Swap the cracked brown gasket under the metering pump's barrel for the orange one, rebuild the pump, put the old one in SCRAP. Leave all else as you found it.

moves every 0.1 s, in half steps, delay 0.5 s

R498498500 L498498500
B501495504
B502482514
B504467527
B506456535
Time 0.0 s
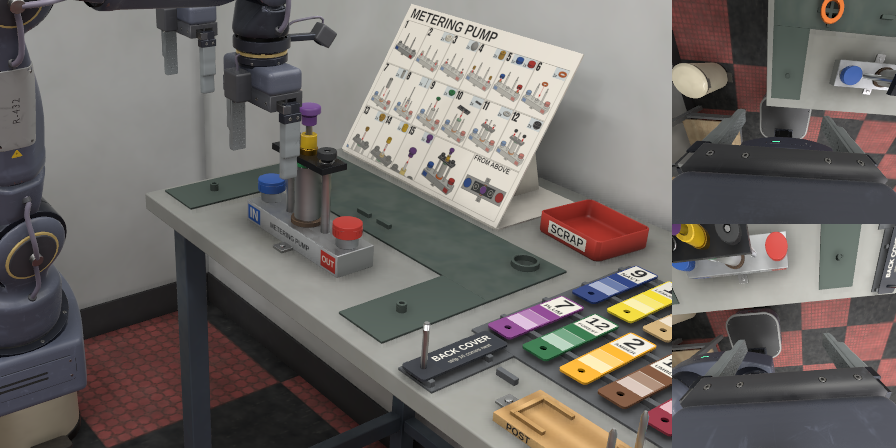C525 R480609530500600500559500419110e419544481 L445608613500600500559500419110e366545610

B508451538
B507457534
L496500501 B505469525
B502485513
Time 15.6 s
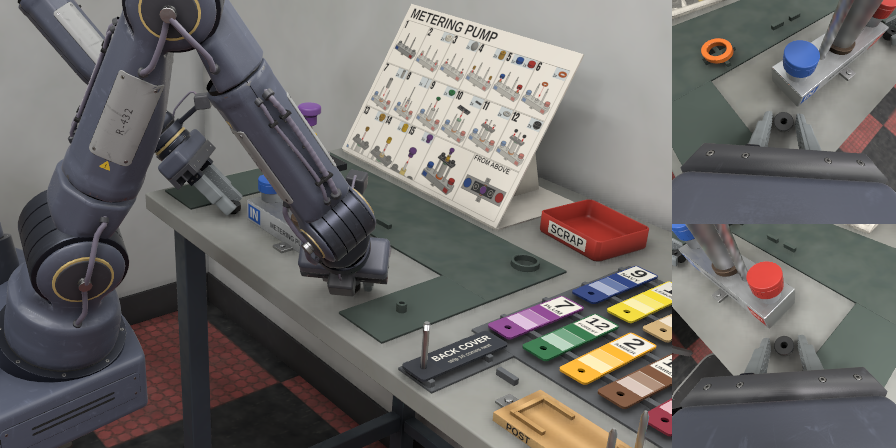C525 R510654535510571570599500486042e462547483 L464654596570570490486500401042e371555615

R496450478498500500500 L474446491500498500500
R496444482490498500500 L481446475501486496500
R503456493480496502500 L502462461501472494500e507460421
R511464502472494504500 L516468450500466492500e526466415
R512470508468494502500 L518470445503464493500e528472417
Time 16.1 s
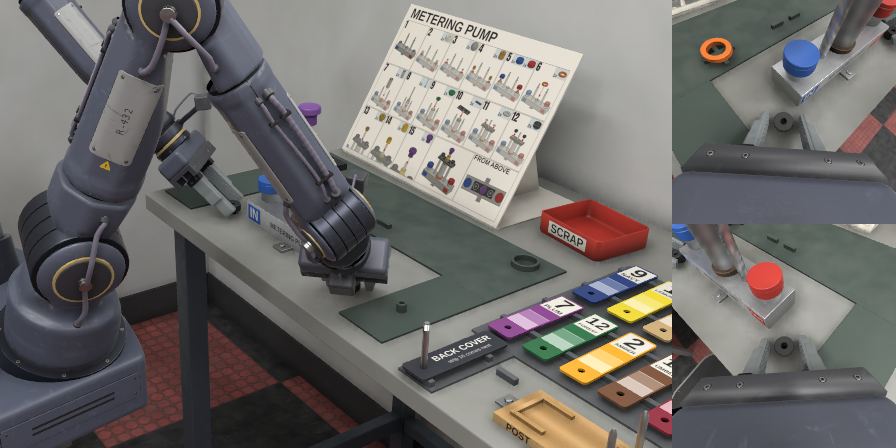C525 R510651533510571570599500486042e460547482 L462651596570571490486500401042e369554614

R510470510468494502500 L517470442503464493500e529480419
R510468510468496502500 L516470440502464491500
R510468510466496503500 L517472442502462491500
R513466512466494503500 L520476445502462491500
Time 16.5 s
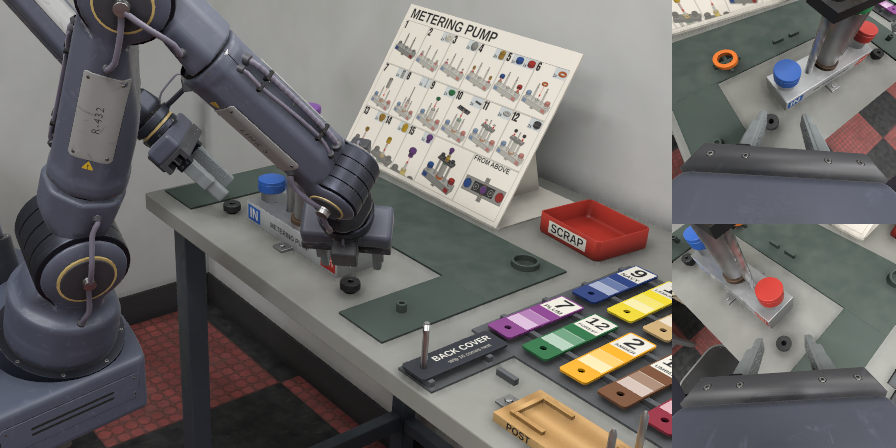C525 R511643532507579561599500488058e451544477 L463643588574568502502500400048e368545598

R513466512466494503500 L534480444502464491500
R513466512465494501500 L552484443502464491500
R512466510465494501500 L562492453501468494500
R510466508468496502500 L564500471501472494500
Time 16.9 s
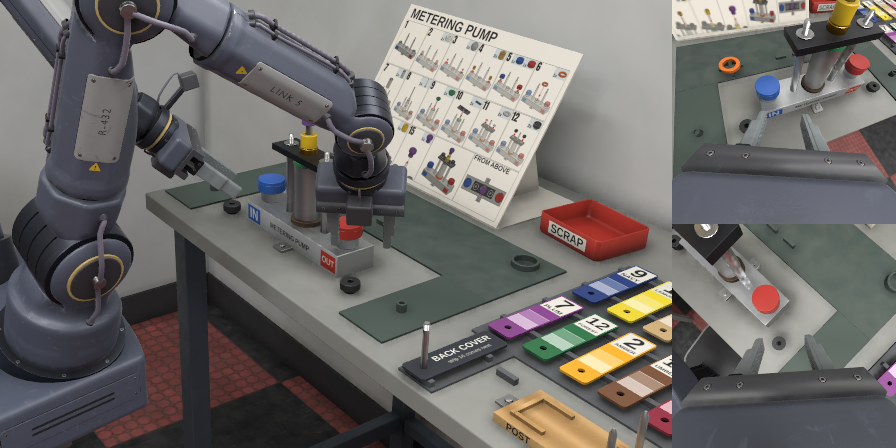C525 R513636534504592540600499493058e451544478 L467637576574563524530501405048e375542582

R508472509474496501500 L557502499501482496500
R505478507480496502500 L544502518
L524500518
hold
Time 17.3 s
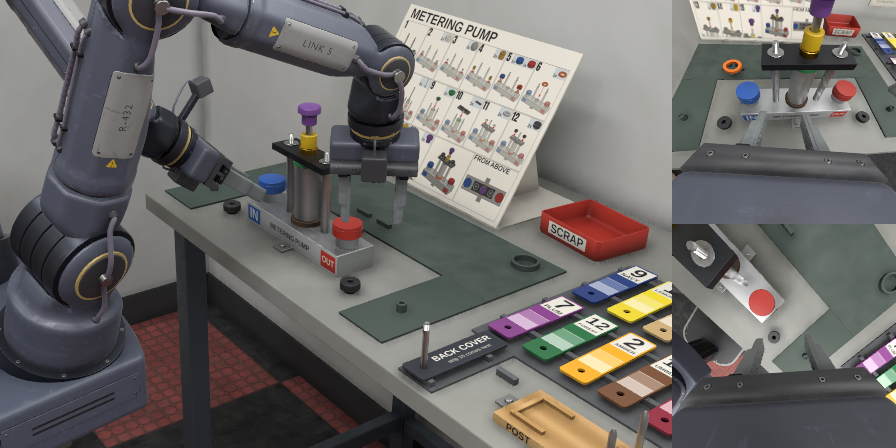C525 R517629536501599515600499497058e456544485 L477634565568559543554500416048e389545568

R496498499500500498500 L500498498
hold
R498498500500500500500
hold
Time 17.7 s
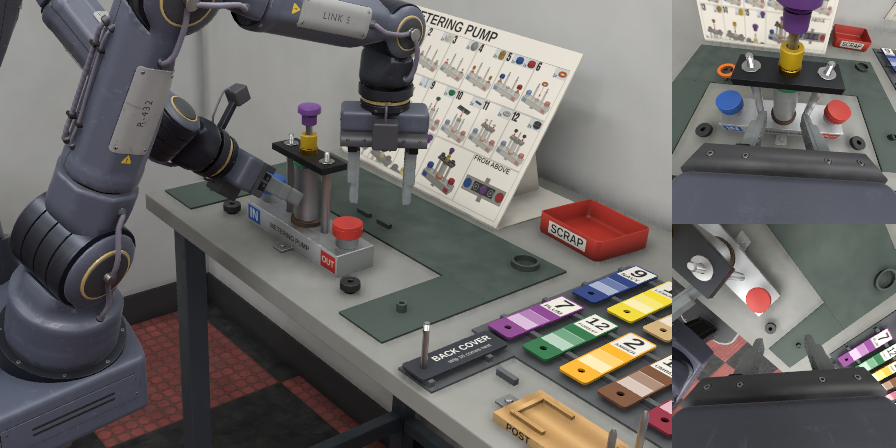C525 R518624538500600500600500500058e459545491 L488635566565558549560500420048e397549565

R498498500 L498498502
L513502512
L529504523
L534506528
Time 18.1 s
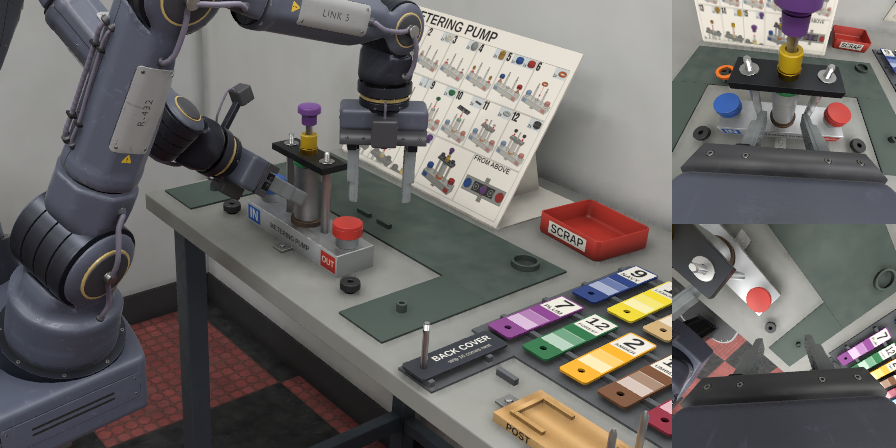C525 R518624538500600500600500500058e459545491 L488635566565558549560500420048e397549565

L532504526
L518502517
L505500507
L498498500
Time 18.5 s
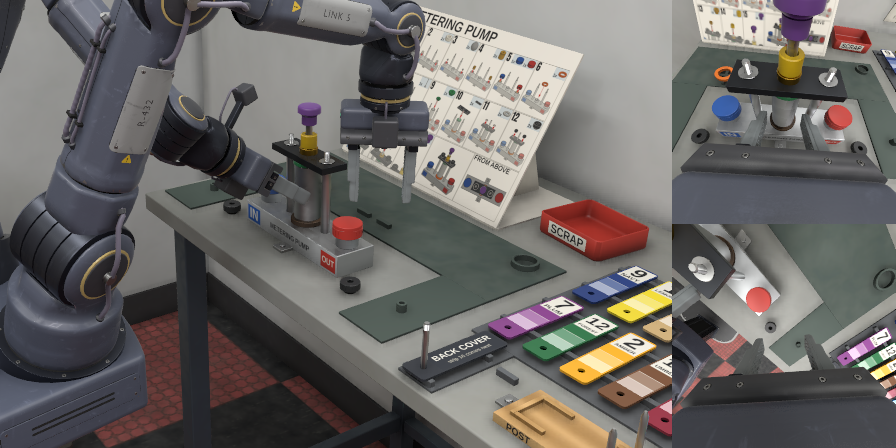C525 R518624538500600500600500500058e459545491 L491635569565558549560500420048e399551566

L498498498500500498480
hold
hold
hold
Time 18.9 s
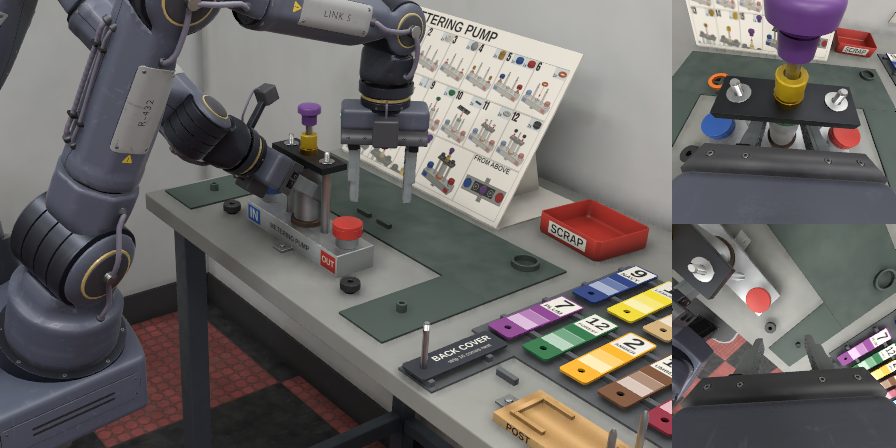C525 R518624538500600500600500500058e459545491 L496636572565558549560500420048e402552568

hold
hold
hold
hold
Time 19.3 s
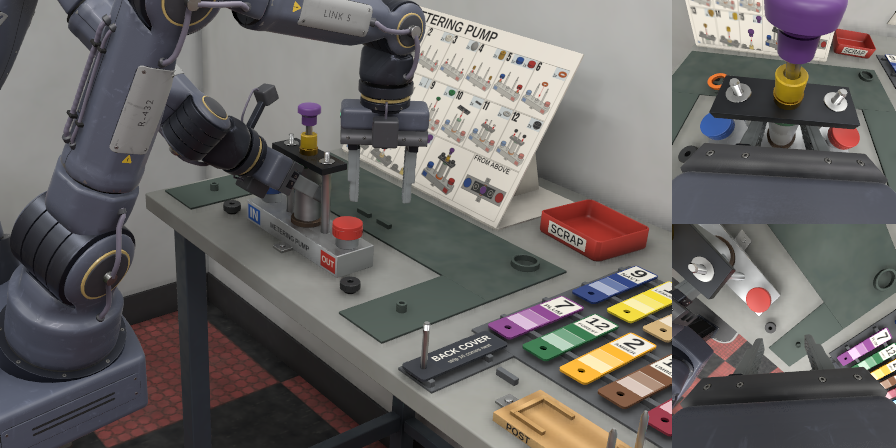C525 R518624538500600500600500500058e459545491 L496636572566557549560499420040e402552568

L496478501
L496458501
L498446500
L493450497
L476466482
L453482469
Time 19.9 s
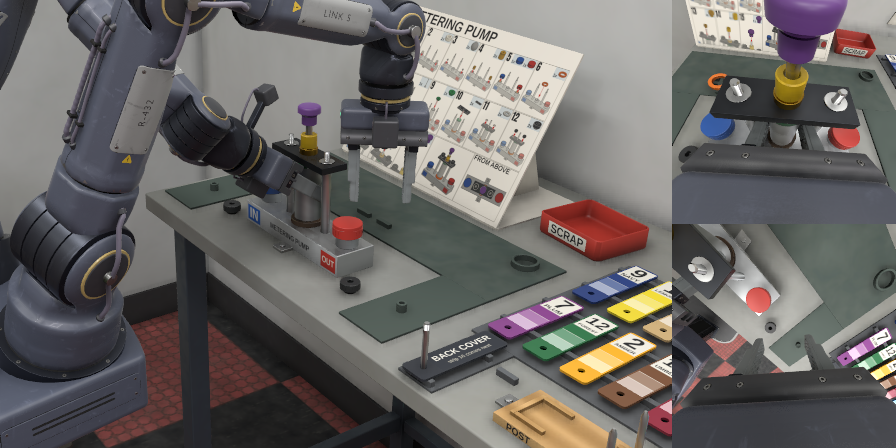C525 R519625538500600500600500500058e459545491 L496634572566557549560499420039e402552568

L437494462
R495500503 L431494469
R480506522 L429496500
R464512546 L432498538e447480519
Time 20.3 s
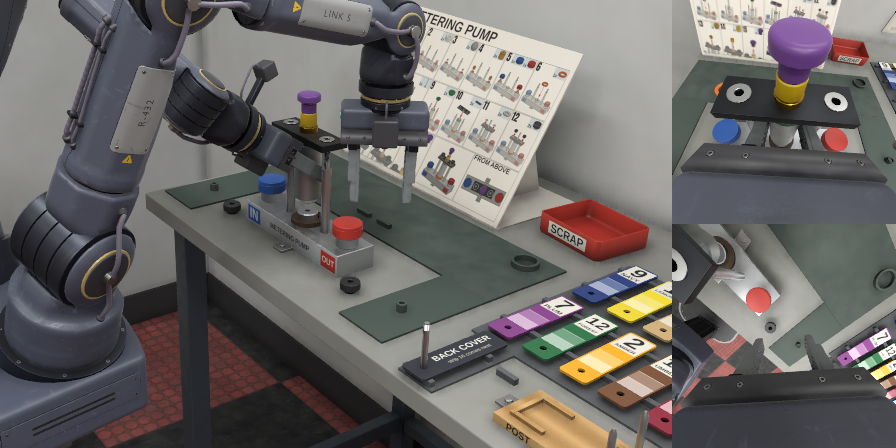C525 R518624538500600500600500500058e459545491 L493627570566558549560499420039e396549570

R450516565 L435498564
R442520575 L441496571
R440520577e498500539 L443496573
R442520575 L443496573
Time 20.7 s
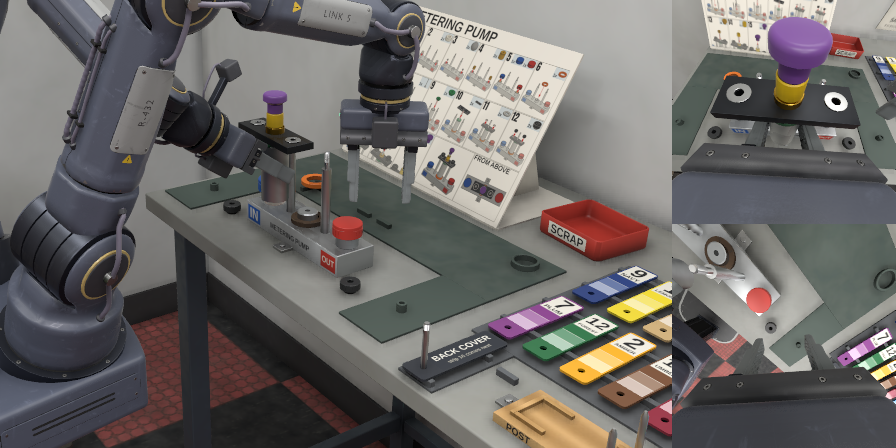C525 R517625539500600500600500499058e459545491 L480626566566557549560499420039e388545569

R447518570 L443496571
R451518563 L446496568
R459516551 L455498558
R469512537 L464496544
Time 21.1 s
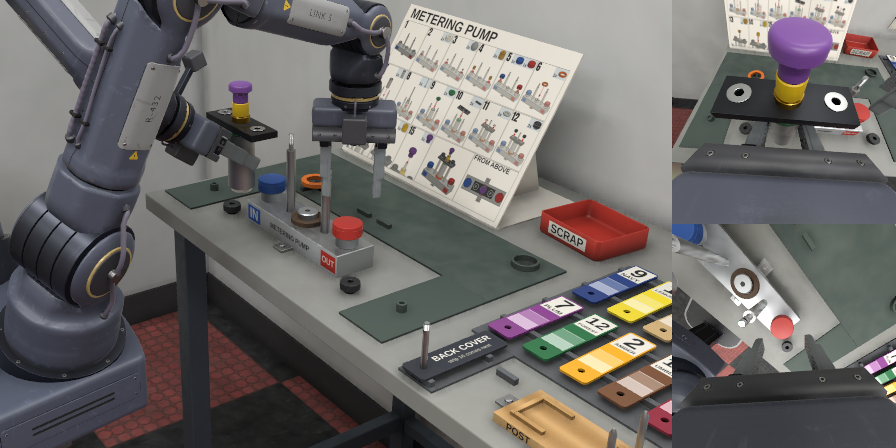C525 R506629555500600500600500500058e459545497 L468626580566557549560499420039e375541577

R482506520 L478496525
hold
L498496498502500500500
hold
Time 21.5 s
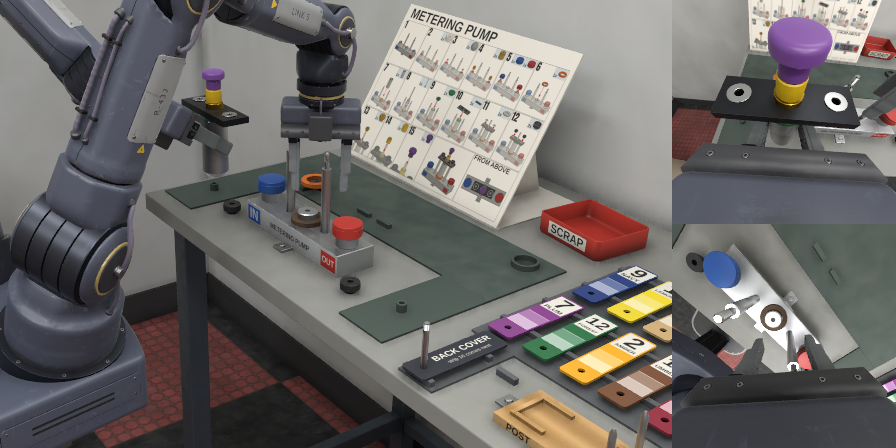C525 R495634569500600500600500500058e459546505 L456627596566557549560499420039e363541583

hold
hold
hold
hold
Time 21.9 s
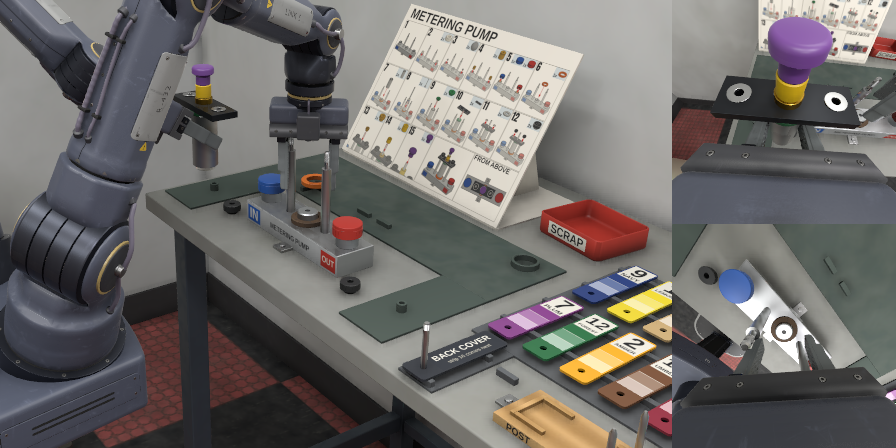C525 R494634571500600500600500500058e459546507 L455627598566557549560500420039e360541585

L500496498
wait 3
R498526500
R498552500
R498558498
R498548498500500500480
R498530498 L497494496
R498512498
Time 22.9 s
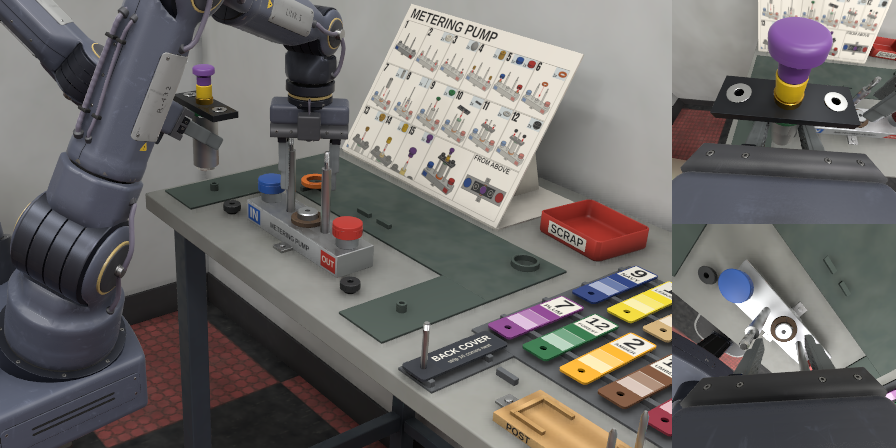C525 R494635571500600500600500500058e459546508 L455627598566557549560500420039e360541585

R500502498
hold
hold
hold
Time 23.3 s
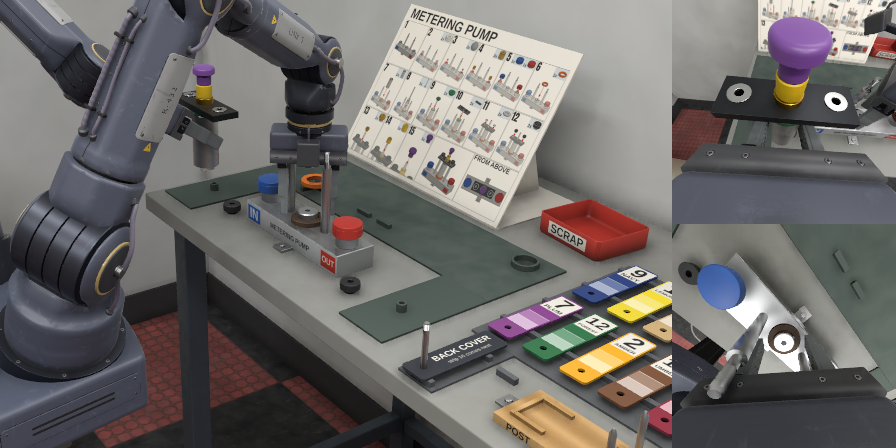C525 R494647571500600500600500500058e462548512 L455627598566557549560500420039e360541585

hold
hold
R498480500
R498462500
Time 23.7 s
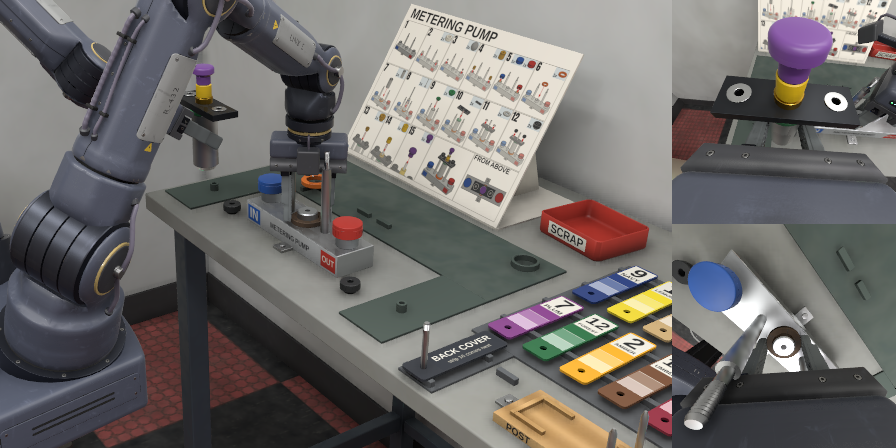C525 R494647571500600500600500500048e462548512 L455626598566557549560500420039e360541585

R498450500 L498496498
R498450498
R498454498
R502464502
R520480516
R541492531
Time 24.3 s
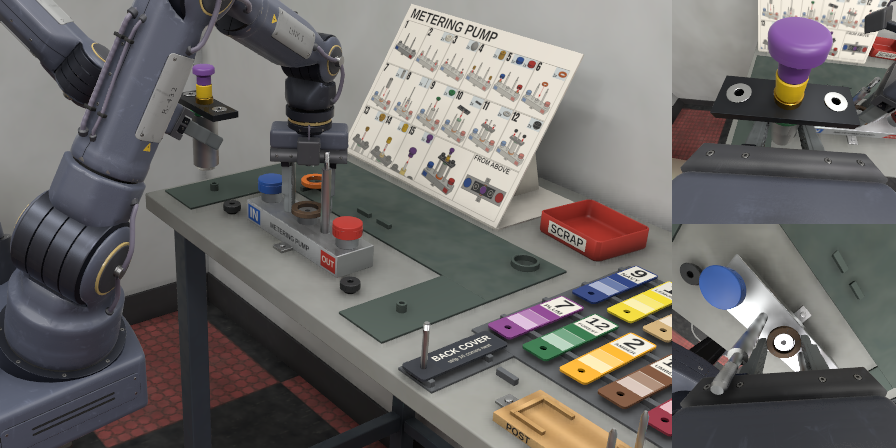C525 R494640571500600500600500500048e460547510 L455626598566557549560500420039e360541585

R565500540
R579506537
R587514515
R591518486
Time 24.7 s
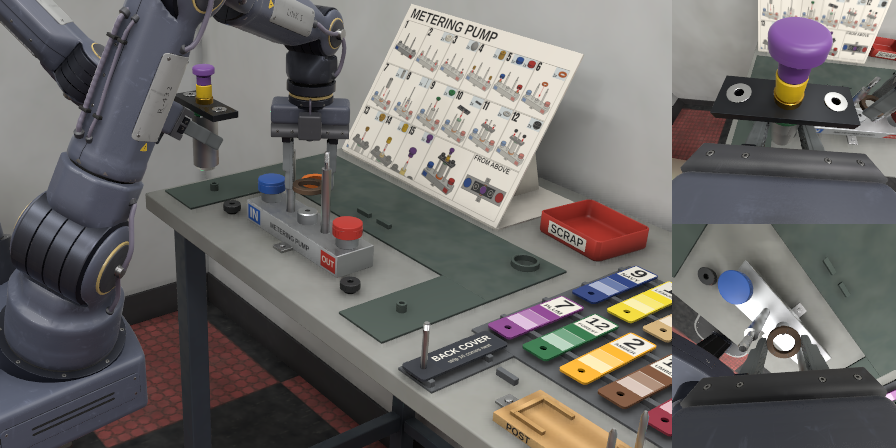C525 R495634573500600500600500500048e460547509 L455626598566557549560500420039e360541585

R589522466
R585524458
R583526457
R585526454
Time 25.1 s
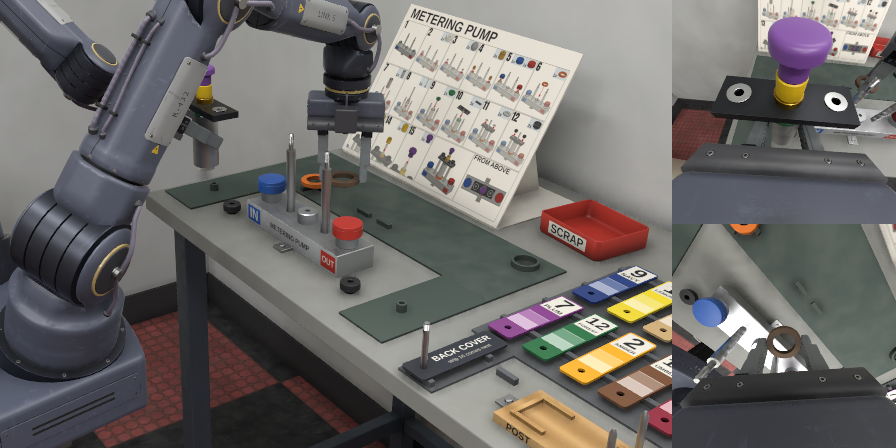C525 R514636579499600500600501500048e468553519 L455627598566557549560500420039e360541585

R585526454
R579526458
R566536464
R546544474
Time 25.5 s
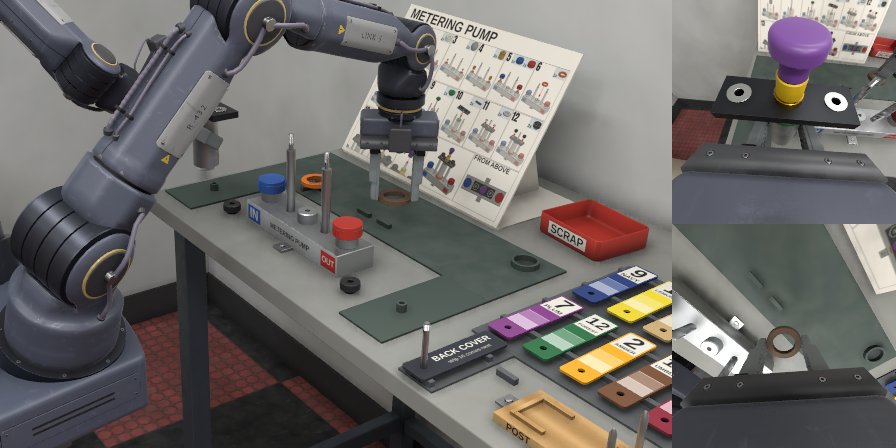C525 R533641570499600500600501500048e476559520 L455626598566557549560500420039e360541585

R522542487
R505536497500500498514
R498522500
R498508500
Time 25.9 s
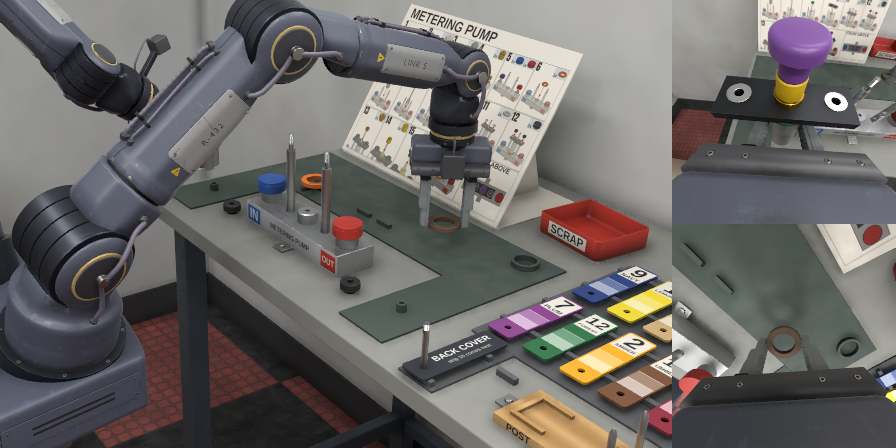C525 R548647563499600500600501500048e486568520 L455626598566557549560500420039e360541585

hold
R498500498
hold
hold
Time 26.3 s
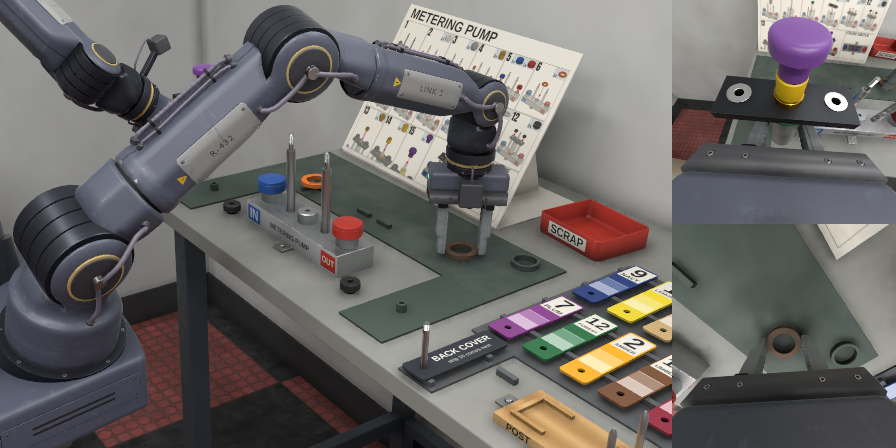C525 R551655562500600500600500500048e489571521 L455626598566557549560500420039e360541585

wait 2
R496468501
R491440506500500500508
R471436530
R448454555
R433474571
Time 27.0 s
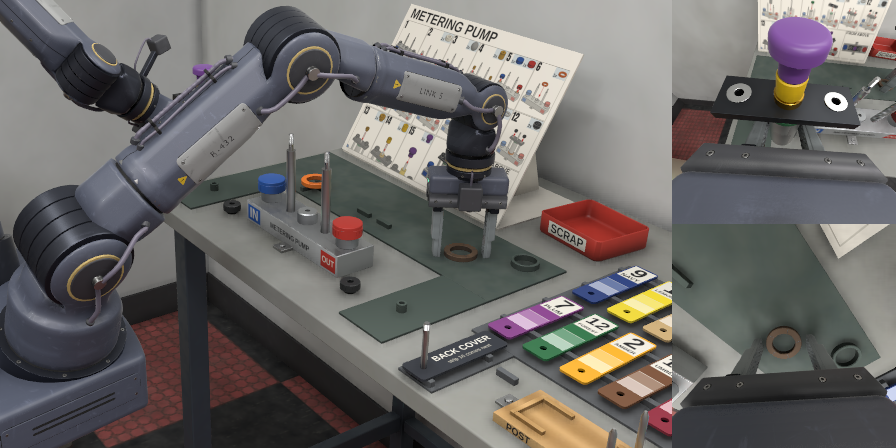C525 R551656561500600500600500500062e489571521 L455626598566557549560500420039e360541585

R429486575e467486537
R426492580
R425494582
R424494580
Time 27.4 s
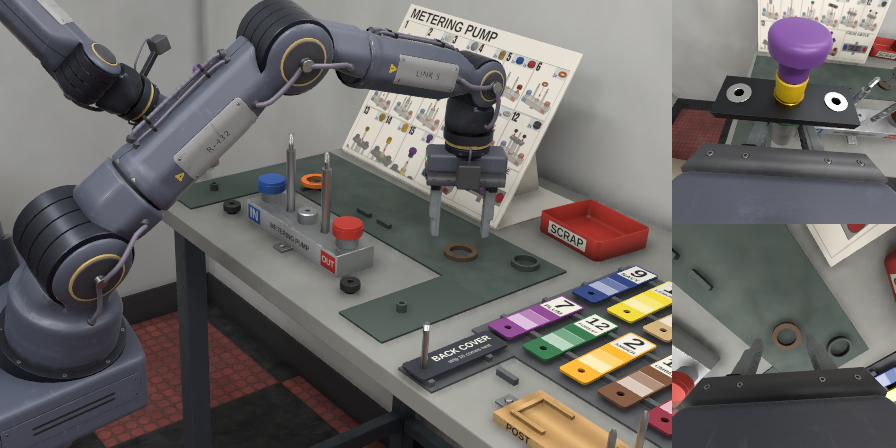C525 R547646566500600500600500500062e484567522 L455626598566557549560500420039e360541584

R426494578
R424492580
R426492580
R426494580
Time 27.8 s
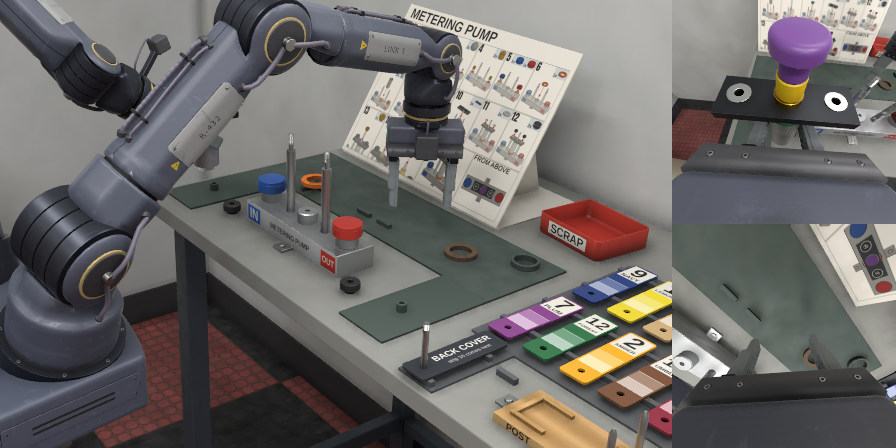C525 R530643585500600500600500500070e477565530 L455626598566557549560500420039e360541585

R426494580
R430494577
R435496570
R449510553
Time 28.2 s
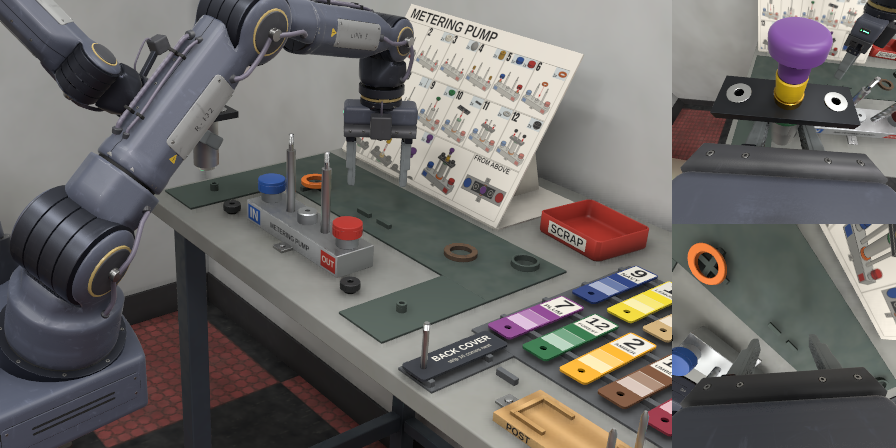C525 R517642599500600500600500500070e471566538 L455626598566557549560500420039e360541585

R469524531
R488520511
hold
hold
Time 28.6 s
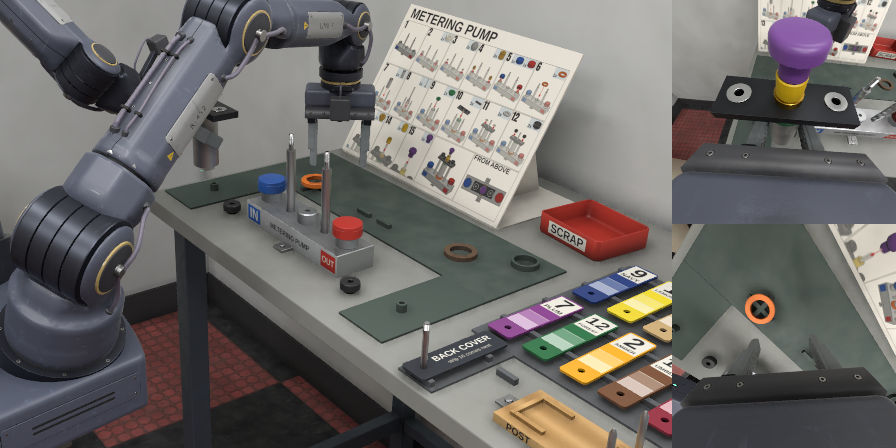C525 R501641616500600499600500500070e465570549 L455626598566557549560500420039e360541584

hold
hold
hold
hold
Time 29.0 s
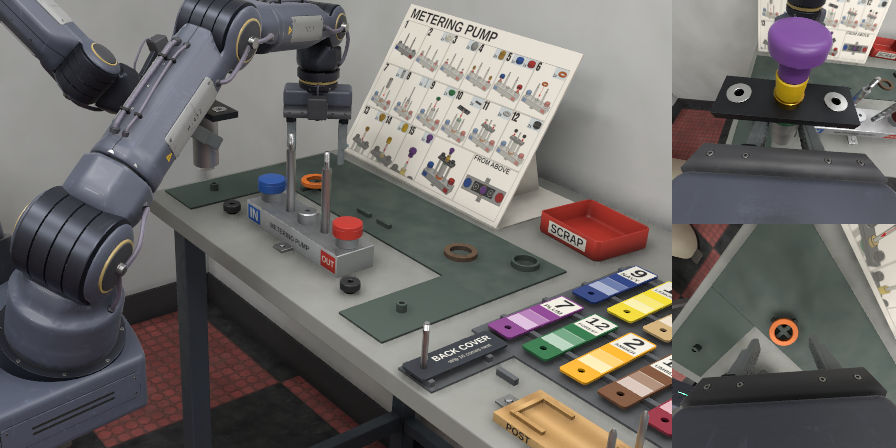C525 R496644623500600500600500500070e464573552 L455626598566557549560500420039e360541585

hold
R499498496
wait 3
R500518500
R500536500
R500540500
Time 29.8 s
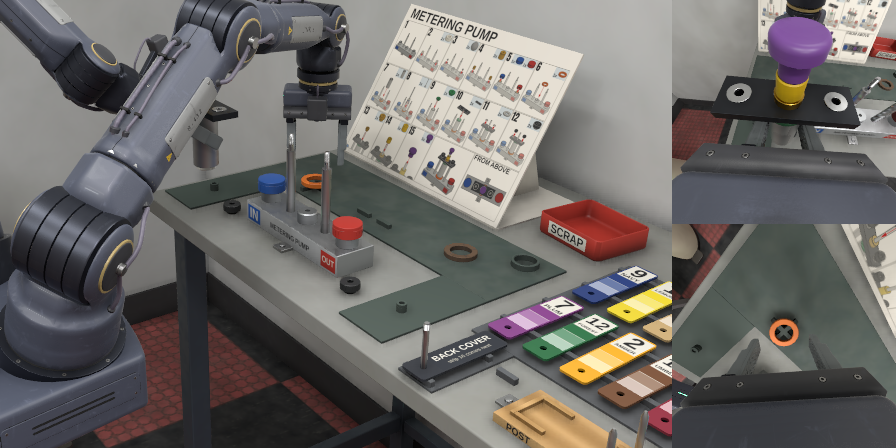C525 R496644622500600500600500500070e464572552 L455626598566557549560500420039e360541584

R498530498502500500468
R498520498
R500508498
hold
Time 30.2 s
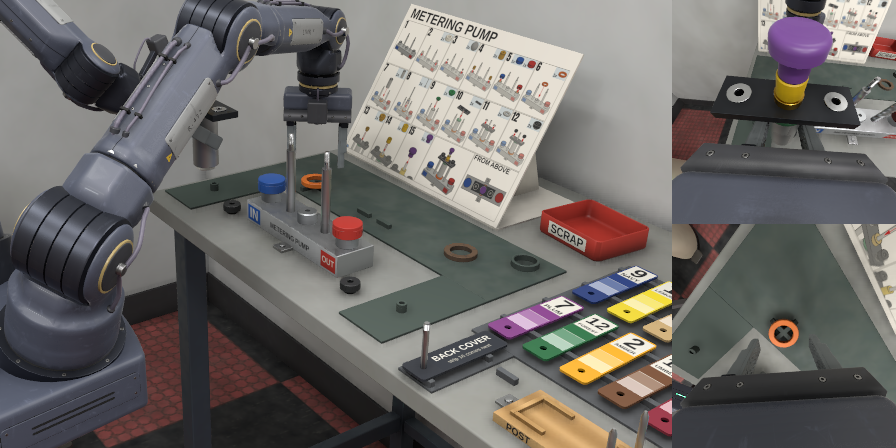C525 R496649622500600500600500500070e464574553 L455627598566557549560500420039e360541585

hold
hold
hold
hold
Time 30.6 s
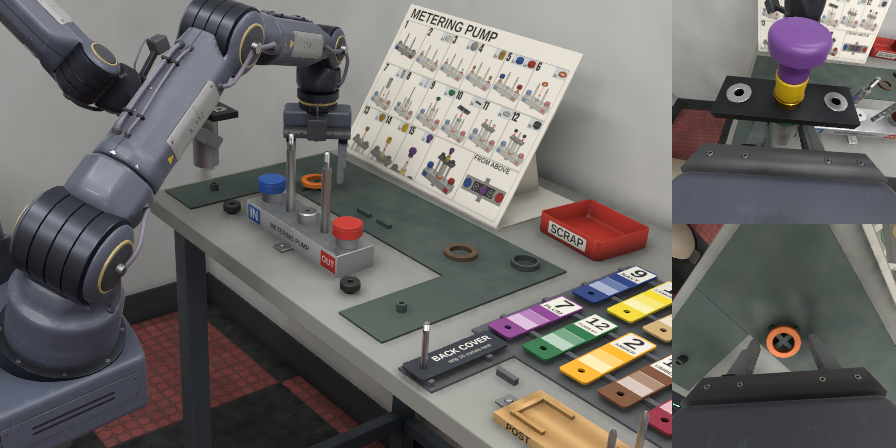C525 R496653623500600500600500500056e465574553 L455626598566557549560500420039e360541584

hold
R502474489
R507450474
R517446444
R528458415
R533464402
R533464402
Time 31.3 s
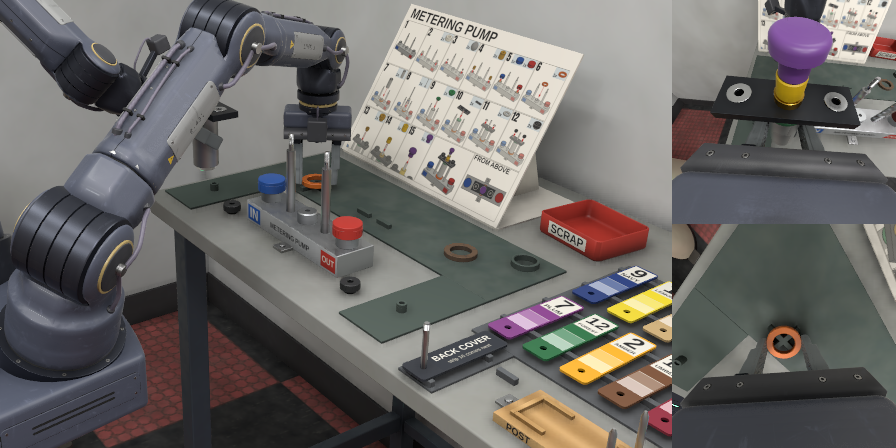C525 R496653622500600500600500500048e465573552 L455627598566557549560500420039e360541584

R530464404
R525464401
R505470405
R483478414
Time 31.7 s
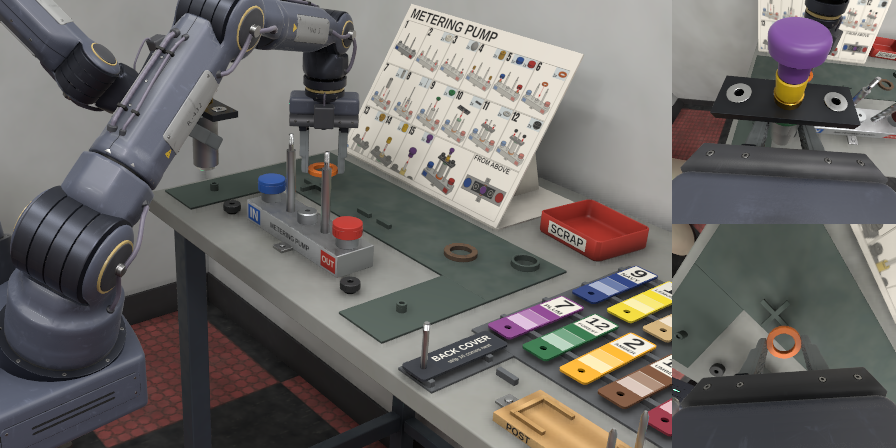C525 R501643609500600501600500500048e466562539 L455626598566557549560500420039e360541585

R460488431
R446494446
R447496458
R454498466
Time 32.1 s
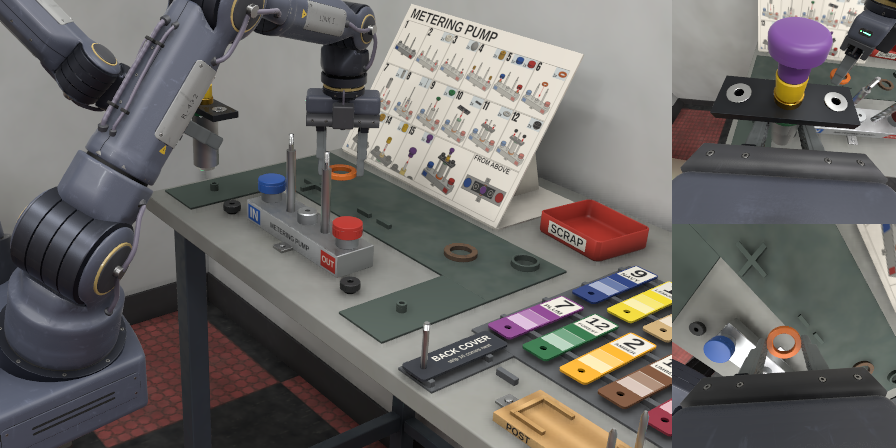C525 R507636588500600501600500500048e466553522 L455627598566557549560500420039e360541585

R474498481
hold
R496498499
hold
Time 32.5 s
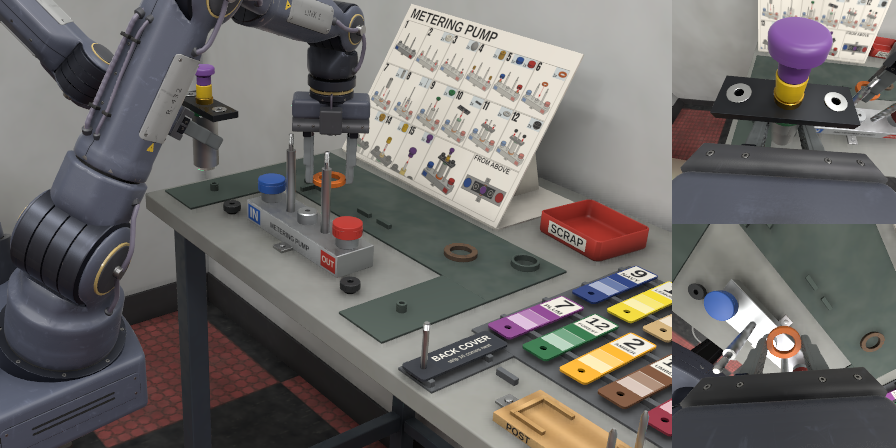C525 R498634574500600501600500500048e460547510 L455627598566557549560500420039e360541585

R498498498
hold
R500500498
R498514498e498500513
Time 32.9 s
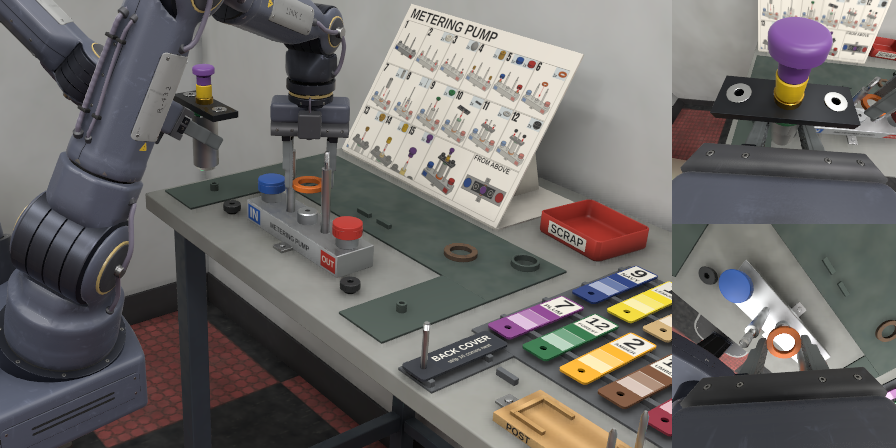C525 R494634571500600500600500500048e459546507 L455627598566557549560500420039e360541585

R498530498
R498536498
R500534498
R498528498
R498526498
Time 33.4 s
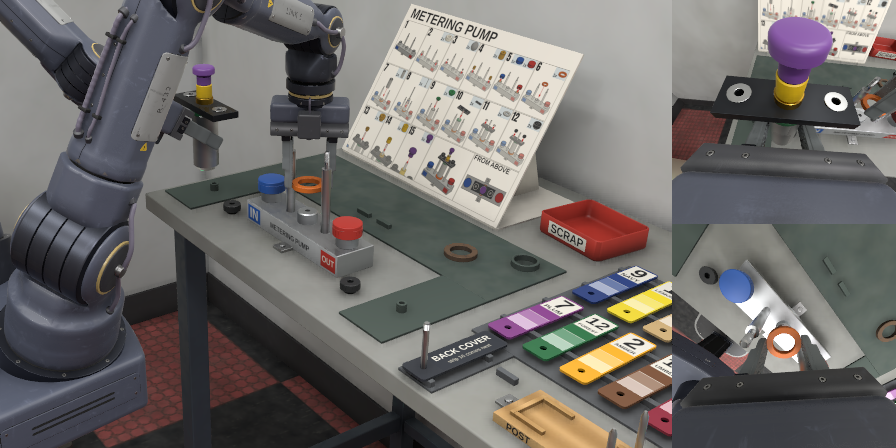C525 R494634571500600500600500500048e459546508 L455626598566557549560500420039e360541585

R498526498
R498524498500500500511
R500516498
R500504498
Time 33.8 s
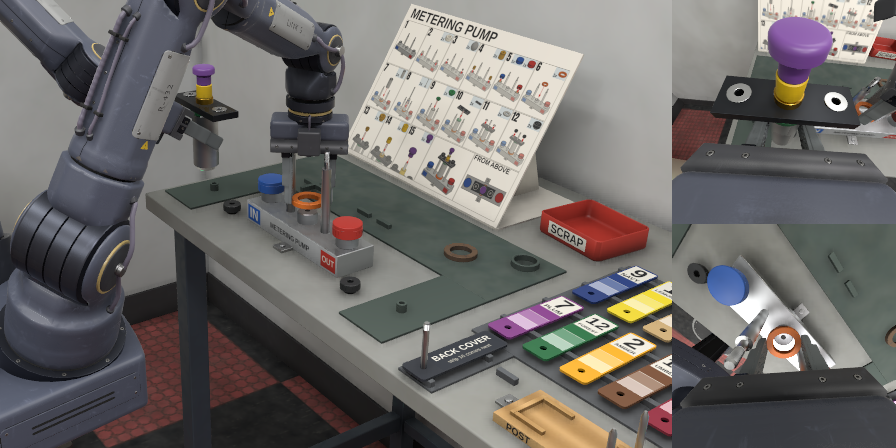C525 R494643571500600500600500500048e460547510 L455627598566557549560500420039e360540585

hold
hold
hold
hold
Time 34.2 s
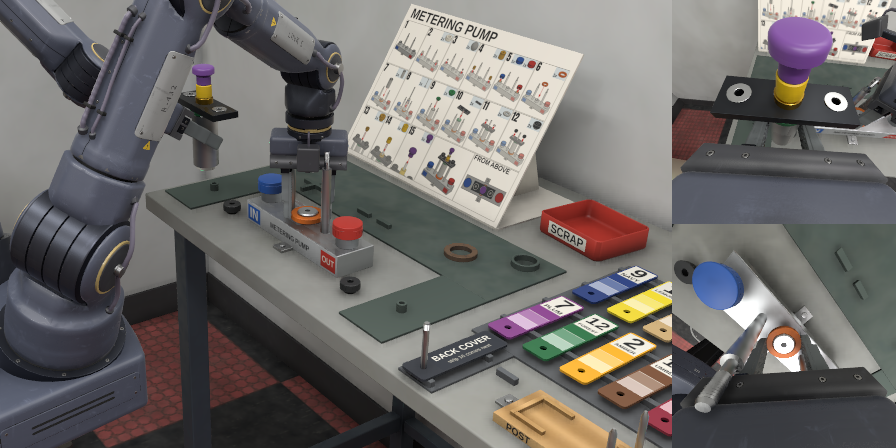C525 R494647571500600500600500500048e461548512 L455627598566557549560500420039e360540584

hold
hold
R498500500
hold
R498498500
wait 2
R498470500
R498440500
